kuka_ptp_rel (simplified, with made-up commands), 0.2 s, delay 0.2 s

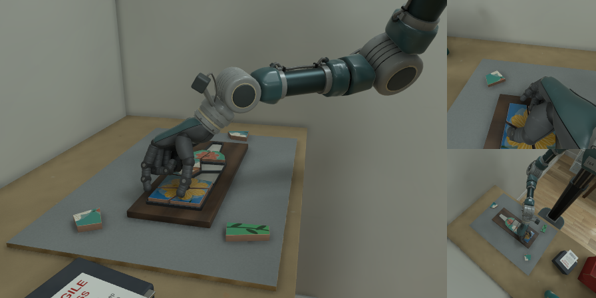R joints 14 27 -37 91 24 -43 57, 539 -53 47, 4 52 -85, 98 -17 -6, 38, tips 16 9 124, 15 80 125, 7 44 72, -10 40 62, -22 39 57. Torso joints 800. Base. Camera 276 502 354, 24 -90 -36, -97 -26 0

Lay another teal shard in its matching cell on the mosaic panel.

PTP_REL {A1 -1.11, A2 -0.34, A3 1.17, A4 3.01, A5 -2.51, A6 -3.02, A7 2.42}
GRIP(36.2)
SET_thumb({thumb_x 0.2, thumb_y 3.6, thumb_z 0.1})
SET_middle({middle_x 0.0, middle_y 0.0, middle_z 1.0})
SET_ring({ring_x 0.0, ring_y 0.0, ring_z 0.9})
